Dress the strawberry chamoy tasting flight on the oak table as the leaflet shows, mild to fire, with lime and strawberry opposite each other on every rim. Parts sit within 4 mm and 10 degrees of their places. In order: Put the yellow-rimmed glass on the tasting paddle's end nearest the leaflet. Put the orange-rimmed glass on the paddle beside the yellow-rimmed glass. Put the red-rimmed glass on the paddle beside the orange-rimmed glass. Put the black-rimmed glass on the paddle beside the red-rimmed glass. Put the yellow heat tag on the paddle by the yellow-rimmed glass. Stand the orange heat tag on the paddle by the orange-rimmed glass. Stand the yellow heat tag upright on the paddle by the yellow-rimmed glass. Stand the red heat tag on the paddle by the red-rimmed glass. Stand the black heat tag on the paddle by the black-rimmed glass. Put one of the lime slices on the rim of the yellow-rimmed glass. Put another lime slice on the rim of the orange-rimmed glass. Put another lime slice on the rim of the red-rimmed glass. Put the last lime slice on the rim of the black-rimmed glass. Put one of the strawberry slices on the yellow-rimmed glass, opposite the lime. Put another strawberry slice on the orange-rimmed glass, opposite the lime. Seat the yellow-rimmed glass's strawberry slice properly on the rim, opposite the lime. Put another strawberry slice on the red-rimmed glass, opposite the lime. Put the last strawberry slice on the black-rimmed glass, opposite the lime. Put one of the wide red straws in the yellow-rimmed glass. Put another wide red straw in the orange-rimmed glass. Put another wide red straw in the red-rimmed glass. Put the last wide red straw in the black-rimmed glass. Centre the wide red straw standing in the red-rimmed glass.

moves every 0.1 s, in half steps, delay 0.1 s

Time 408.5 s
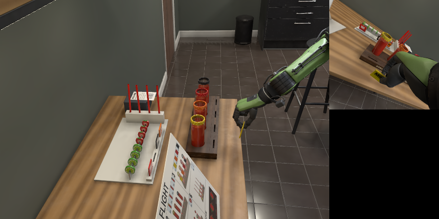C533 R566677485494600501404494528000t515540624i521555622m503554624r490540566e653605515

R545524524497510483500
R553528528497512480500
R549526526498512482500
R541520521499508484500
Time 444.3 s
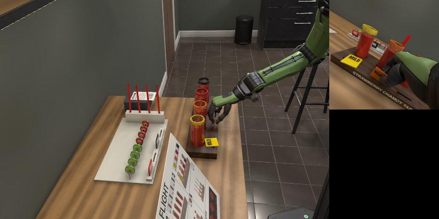C533 R543687508474596488403475507000t517544623i522559624m505557625r490540566e645630542

hold
Rt498495500i500503500m500503500
Rt499496500i499503500m501503500
Rt500496500i499503500m501503500
Rt500494500i499503500m501503500
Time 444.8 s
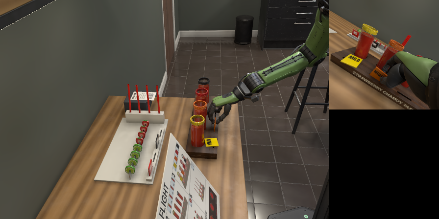C533 R543687509474596488403475507003t516541622i522561624m505559625r490540566e645630542

Rt498492501i500504501m499503500
Rt497490502m499503500
Ri500500501m499504500
Ri500499501
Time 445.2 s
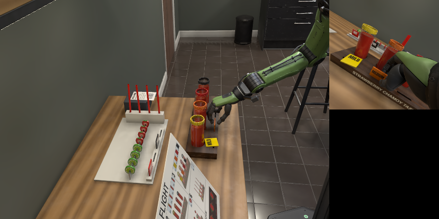C533 R543687509474596488403475507015t515533623i521565624m505562625r490540566e645630542

hold
Ri500500501
hold
hold
R500478500500500500500
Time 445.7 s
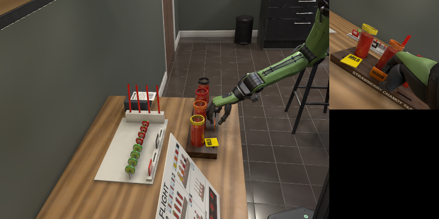C533 R543687509474596488403475507021t513529624i521564626m504565625r490540566e645630542

R502460500500502500500
R505462505497508496500
R510478512492516491500
R514492518490526488500
